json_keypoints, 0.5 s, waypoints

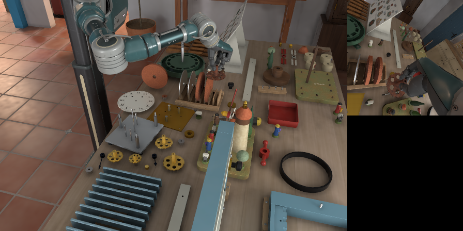R 567 -142 1034, 0 -1 -100, 56 83 -1, 5, tips 15 35 124, 24 54 125, 6 55 125, -10 43 56, -22 42 51. Base. Camera 683 -1201 1622, -21 76 -62, 97 25 -2
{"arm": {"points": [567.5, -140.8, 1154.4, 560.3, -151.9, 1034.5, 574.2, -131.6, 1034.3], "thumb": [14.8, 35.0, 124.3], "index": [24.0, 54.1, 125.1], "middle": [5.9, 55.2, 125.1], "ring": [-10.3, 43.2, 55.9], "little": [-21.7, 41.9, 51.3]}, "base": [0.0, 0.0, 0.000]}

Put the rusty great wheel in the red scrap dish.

{"arm": {"points": [567.1, -141.2, 1155.1, 561.3, -150.3, 1035.1, 572.6, -133.8, 1035.0], "thumb": [14.2, 44.8, 121.4], "index": [22.9, 50.6, 124.1], "middle": [5.6, 48.5, 121.6], "ring": [-10.7, 42.8, 56.1], "little": [-21.1, 41.4, 51.7]}, "base": [88.9, 55.3, -0.001]}
